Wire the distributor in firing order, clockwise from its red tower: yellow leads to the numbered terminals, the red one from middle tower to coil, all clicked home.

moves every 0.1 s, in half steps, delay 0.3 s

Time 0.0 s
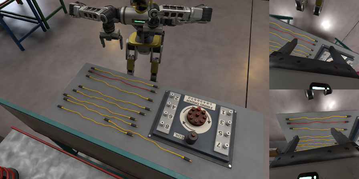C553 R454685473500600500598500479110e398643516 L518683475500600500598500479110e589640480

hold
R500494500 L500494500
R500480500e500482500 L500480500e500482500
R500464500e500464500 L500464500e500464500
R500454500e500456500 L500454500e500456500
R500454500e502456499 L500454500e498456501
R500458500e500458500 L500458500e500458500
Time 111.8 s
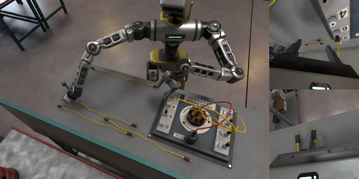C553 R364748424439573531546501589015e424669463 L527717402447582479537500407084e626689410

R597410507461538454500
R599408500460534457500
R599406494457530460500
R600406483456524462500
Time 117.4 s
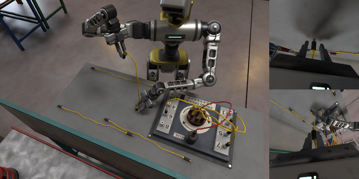C553 R476657421524590464583501556015e422654479 L489752395436574481537508408032e596707417

hold
hold
L500498500
R505510503503496501500 L500486500
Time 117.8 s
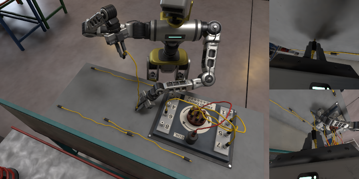C553 R476657421524590464583501556015e422654479 L489753395436574481537508408015e595707417

R513522502505488503500 L504470501
R533544491503478501500 L522452503499500503500
R552562480500472500500 L544438504497498505500
R563566474497470499500 L572434507497496505500
R562562472497472497500 L599440511497496505500
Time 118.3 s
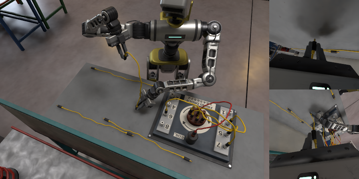C553 R480663420526591468577500564015e422654478 L491746396435573480537508408015e598706416

R559556474496478495500e504494475 L614446512496498508500e620484506
R555550475496482495500 L618452513496498508500e623478515
R552546478497484497500 L620454512497496505500e623472526
R552548480499484498500 L623458509498494501500
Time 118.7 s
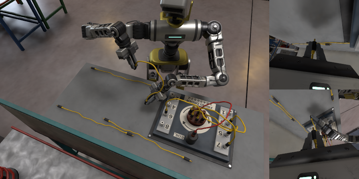C553 R495678414535590473561500579015e423654472 L514731398432569476539507408015e620703415

R557550481499484498500 L625464502501494496500
R565554480497484497500 L628470497503494490500
R575560479497484497500 L628478486509492478500
R583564476498484494500 L630488479516490465500
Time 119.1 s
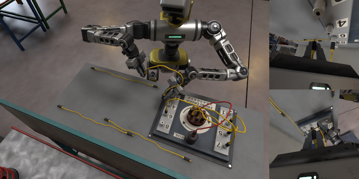C553 R507689409539589477551500586015e425653462 L542723399434569473544506410015e646696423

R581560472497486492500e540506425 L635496480519486458500
R574550470495490491500e538506437 L637504485523484456500
R564538470494494487500 L633500487521482463500
R554532471493498485500 L619492478516482473500
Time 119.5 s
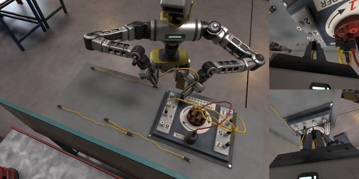C553 R525703404546587480540500592015e433654446 L571720396456587476553504415015e662682430

R543528473494500487500 L585482457504482488500
R535524473494502487500 L546472431494482502500
R526526478496502489500 L509464408484482514500e497490492
R520530483497502491500 L483468400477482520500
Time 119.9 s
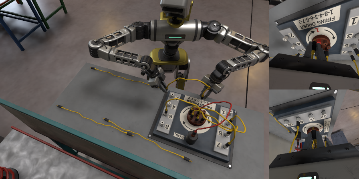C553 R537710398554581477538500592015e439658437 L593718389473594479564502423015e669675438

R513536489 L479494420479488518500
R507540496499500496500 L484520446484492514500
R503534497 L491532473
R499524498 L495532491
